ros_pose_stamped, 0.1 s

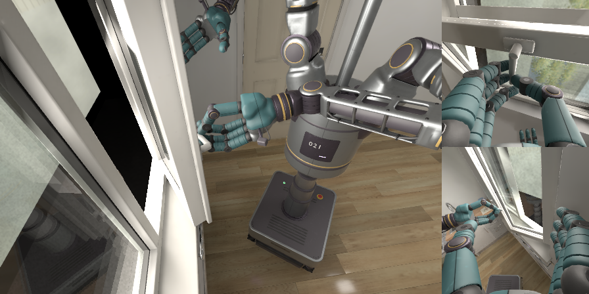R 273 -544 1497, 94 13 -33, 4 -96 -27, 202, tips 0 -119 232, 37 116 235, 0 116 235, -37 116 235. L 568 -345 1373, 53 -80 -27, 23 -17 96, 1, tips 0 3 224, 37 -20 237, 0 -27 237, -37 0 229. Camera 981 -13 1810, -60 -39 -70, -50 86 -5
right_pose: {position: {x: 0.2732, y: -0.5437, z: 1.4975}, orientation: {x: -0.812, y: 0.061, z: -0.567, w: 0.125}}
right_gripper: {position: 0.2017}
right_thumb: {thumb_x: 0.0000, thumb_y: -0.1190, thumb_z: 0.2321}
right_index: {index_x: 0.0368, index_y: 0.1163, index_z: 0.2347}
right_middle: {middle_x: 0.0000, middle_y: 0.1163, middle_z: 0.2347}
right_ring: {ring_x: -0.0368, ring_y: 0.1163, ring_z: 0.2347}
left_pose: {position: {x: 0.5682, y: -0.3450, z: 1.3735}, orientation: {x: 0.752, y: 0.266, z: 0.145, w: 0.586}}
left_gripper: {position: 0.0012}
left_thumb: {thumb_x: 0.0000, thumb_y: 0.0030, thumb_z: 0.2235}
left_index: {index_x: 0.0368, index_y: -0.0198, index_z: 0.2371}
left_middle: {middle_x: 0.0000, middle_y: -0.0265, middle_z: 0.2367}
left_ring: {ring_x: -0.0368, ring_y: 0.0002, ring_z: 0.2290}

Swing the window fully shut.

right_pose: {position: {x: 0.2724, y: -0.5444, z: 1.4972}, orientation: {x: -0.811, y: 0.062, z: -0.568, w: 0.124}}
left_pose: {position: {x: 0.5705, y: -0.3497, z: 1.3865}, orientation: {x: 0.735, y: 0.261, z: 0.138, w: 0.610}}
left_gripper: {position: 0.0000}
left_thumb: {thumb_x: 0.0000, thumb_y: -0.0035, thumb_z: 0.2210}
left_index: {index_x: 0.0369, index_y: 0.0011, index_z: 0.2290}
left_middle: {middle_x: 0.0000, middle_y: -0.0047, middle_z: 0.2292}
left_ring: {ring_x: -0.0369, ring_y: 0.0005, ring_z: 0.2284}
